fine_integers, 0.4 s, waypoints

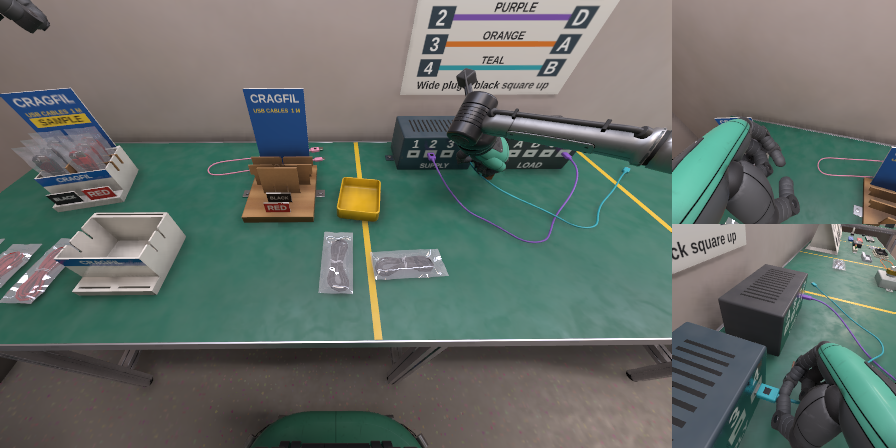R 679 -321 44, 49 0 -87, 2 -100 1, 0, tips 18 40 106, 19 50 108, 7 46 63, -10 44 56, -22 42 51. L 544 335 322, 27 -34 -90, -78 -63 0, 5, tips 17 -32 107, 18 -61 108, 6 -44 74, -10 -40 66, -22 -39 59. Base. Head 0 35. Camera 190 0 388, 65 0 -76, 0 -100 0
67858,-32139,4434,30361,297,8034,0,1821,3983,10633,1947,5013,10757,664,4558,6257,-985,4353,5593,-2239,4228,5093,54418,33547,32234,26073,-12441,5844,479,1730,-3249,10680,1802,-6106,10811,642,-4350,7414,-1001,-4029,6609,-2154,-3892,5928,0,0,0,-9,6174

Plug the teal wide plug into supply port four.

68649,-32075,4279,30326,297,8163,9,2024,5940,9271,2336,3230,9302,663,4559,6271,-990,4358,5590,-2211,4224,5103,54676,33541,32097,26071,-12434,5809,505,1799,-3199,10641,1765,-6161,10831,631,-4368,7383,-1000,-4050,6646,-2102,-3911,5905,18,-5,1,-12,6166
